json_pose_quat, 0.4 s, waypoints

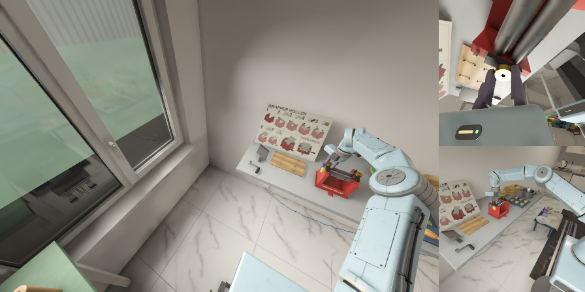R 751 -47 146, 0 0 -100, -71 -71 0, 27. Base. Camera 12 226 749, 64 37 -67, 50 -87 0
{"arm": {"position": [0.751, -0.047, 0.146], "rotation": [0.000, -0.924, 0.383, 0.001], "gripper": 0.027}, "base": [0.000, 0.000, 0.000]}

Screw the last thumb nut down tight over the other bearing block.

{"arm": {"position": [0.748, -0.041, 0.146], "rotation": [0.000, -0.798, 0.602, 0.001], "gripper": 0.022}}
